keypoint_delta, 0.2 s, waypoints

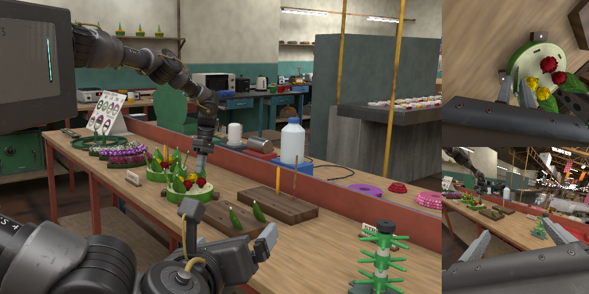R 24 274 564, 37 7 93, 88 -35 -33, 110. L -78 455 1540, -12 96 -27, -39 -29 -87, 17. Camera 1397, 0 23 97, 100 -1 0

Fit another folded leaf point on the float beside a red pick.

R500500500 L510450510497499496501501505
